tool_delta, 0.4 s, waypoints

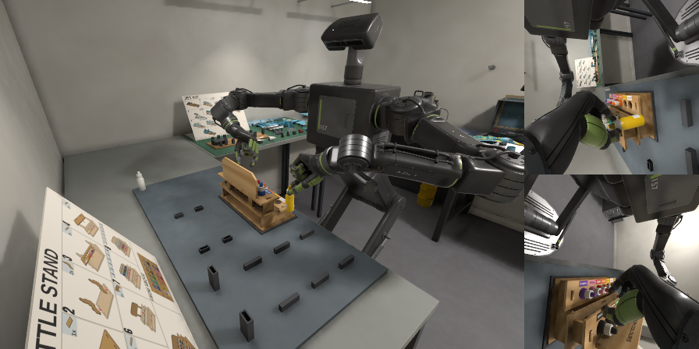R -62 343 834, -6 81 -59, 99 0 -11, 15, tips 15 26 125, 16 67 125, 6 45 70, -10 41 61, -21 39 57. L 79 333 619, -70 71 8, -11 0 -99, 6, tips 15 -31 124, 16 -60 126, 6 -45 63, -10 -43 56, -22 -42 51. Base. Camera 1283, -1 42 91, 100 1 0

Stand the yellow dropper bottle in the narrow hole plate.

R478445471519500526499t500501500i499500500m500500502r500500503l500500502 L465422529516500514494t501488496i502512496m500500500r500501500l501500500 B500500500
